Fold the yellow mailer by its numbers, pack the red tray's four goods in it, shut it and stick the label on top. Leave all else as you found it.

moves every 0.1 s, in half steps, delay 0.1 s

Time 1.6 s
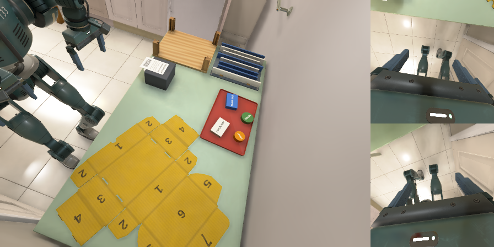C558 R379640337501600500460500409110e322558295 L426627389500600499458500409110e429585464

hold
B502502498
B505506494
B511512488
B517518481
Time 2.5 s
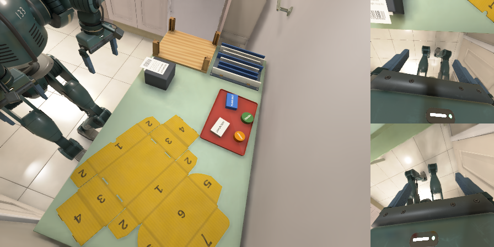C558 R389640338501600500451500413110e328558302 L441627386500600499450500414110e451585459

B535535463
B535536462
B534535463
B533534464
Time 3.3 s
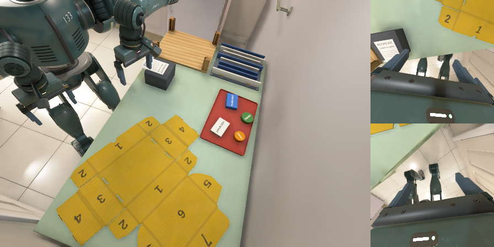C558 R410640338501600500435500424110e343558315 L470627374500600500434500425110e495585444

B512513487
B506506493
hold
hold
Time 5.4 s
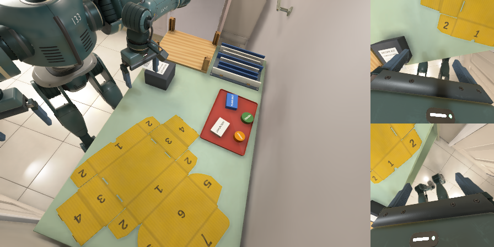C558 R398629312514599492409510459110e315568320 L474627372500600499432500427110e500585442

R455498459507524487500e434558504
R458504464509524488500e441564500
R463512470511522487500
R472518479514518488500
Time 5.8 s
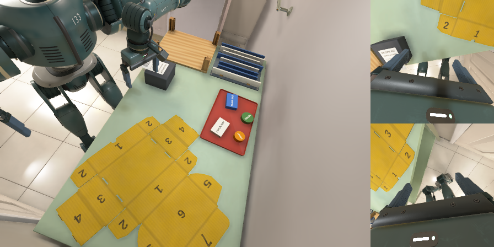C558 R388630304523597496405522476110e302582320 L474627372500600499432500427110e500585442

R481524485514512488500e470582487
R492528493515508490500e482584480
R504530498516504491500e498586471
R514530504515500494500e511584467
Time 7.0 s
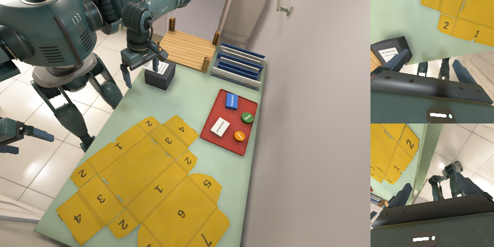C558 R402644309528594518410532472110e317619300 L474627372500600499432500427110e500584442

R537500523489482508500e564494472
R536498519487482509500e566486475
R531496515485484510500e559480479
R527494513483486511500e557474483
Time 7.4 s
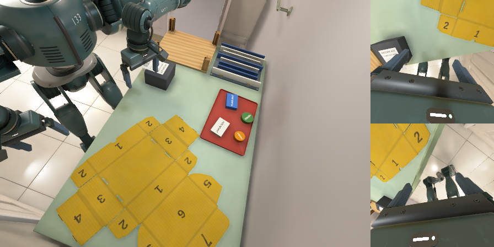C558 R409644313518597513412522458110e331617294 L474627372500600499432500427110e500585442

R522494511482488510500e551472488 Le498496501
R520494507484490509500e544470492
R516494505484492509500e540474494
R514492504486494508500e532472496
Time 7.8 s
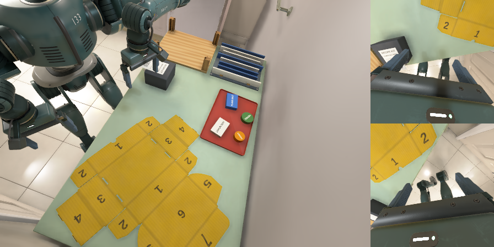C558 R414642315511599502414510450110e340611292 L474627372500600499432500427110e500584442

R511494503488494507500e529476498
R507494501491496505500e521480500
R504496500493496504500
hold
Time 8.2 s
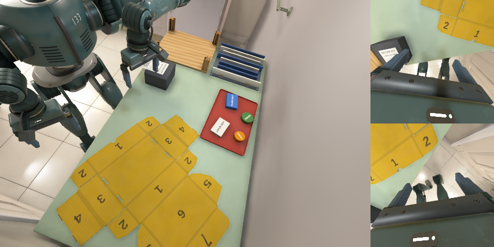C558 R415641316507600495416503446110e345607292 L474627372500600499432500427110e500584442

hold
hold
R531504456492500502460 L534516466493500490460
R564508413484498504460 L570534432483500482460
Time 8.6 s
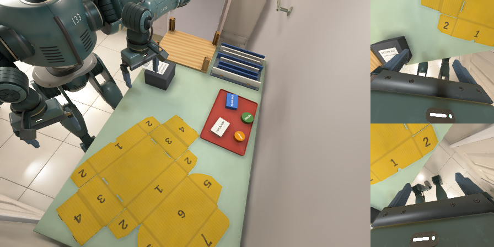C558 R417641313506600493416501446109e347607292 L476628370503600497432500427107e500585441

R580512391481498506460 L590544415480500479460
R579512389481498506460e565492503 L590544415479500477460
R575510391481498506460 L587540417479498475460
R575510391480498504460 L588540416479498475460e498520467
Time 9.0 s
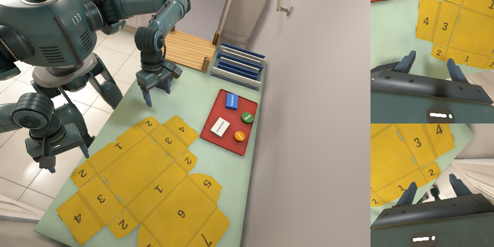C558 R433644290501598480417490445073e360606292 L494636352518597483432500426071e501590435

R577512390480498504460 L590542415479500477460e497524465
R576512388480498504460 L589542417479500477460e498532462
R574520389480498504460 L590548422478500476460e499538464
R569534392480498504460 L590558431478500476460e500542470
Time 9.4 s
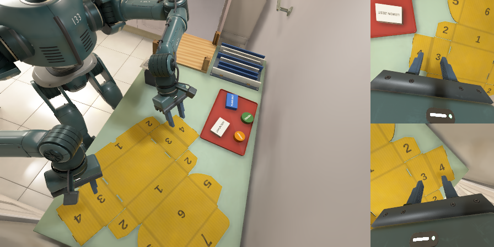C558 R448647267498594467418479446037e377605296 L512645335533590470433500426035e500596427

R558558398480498504463 L590574449478500476466e504548482
R544574413480498504500 L582580467480500476500e506550494
R523556446 L552556483487500484500
R509522479 L519522494
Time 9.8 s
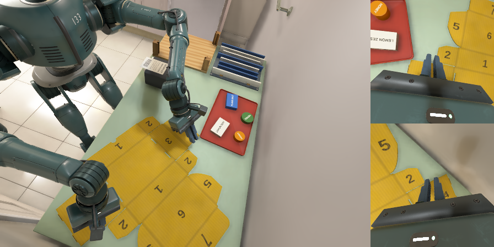C558 R457659250494590456419470449001e391611302 L528660327545580460433500426000e501605424

hold
hold
R499522498 L503522501
R497542495 L503540501
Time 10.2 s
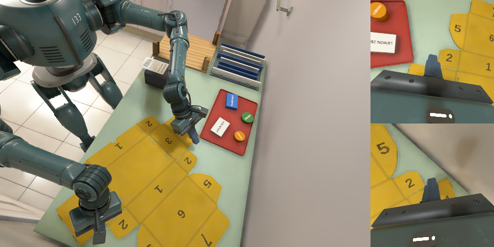C558 R457660249495589455419470449000e391612302 L528661327546579459433500426000e501606424

R496554493 L501552502
R499548494 L501546502
R498530496 L501532502
hold
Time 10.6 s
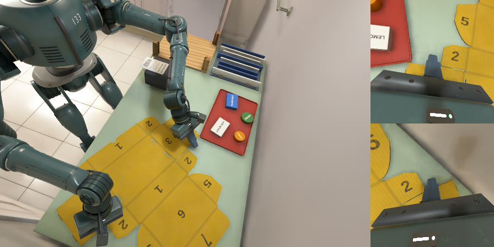C558 R456670248495589456419470449000e391616302 L529670328545579459433500426000e501611424

hold
hold
L500506500
L500510500
L500510500
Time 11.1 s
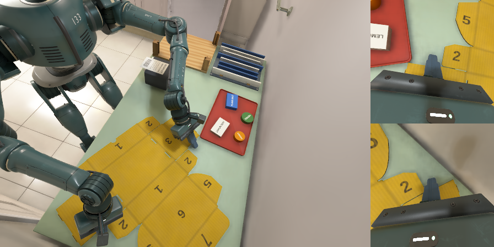C558 R456670248495589455419470449000e391616302 L529670328546579459433500426000e501611424

L500510500500500500500
R502502499
hold
R501504502
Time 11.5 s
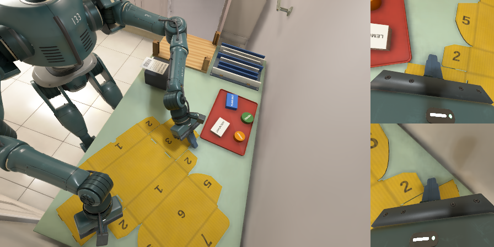C558 R456669248495589455419470449000e391616302 L529670328546578458433500426000e501611424

R502510508 L498506501
R504518511 L496502505
R503514510
hold
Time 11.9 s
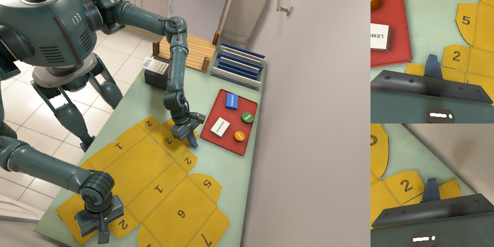C558 R457671249495589455419470449000e390617302 L528670328546578458433500426000e501611424

hold
R502508517503500501500 L496500505
R501504527 L489500513501502502500e504488511
R494504531505496497500 L471500530502496504500
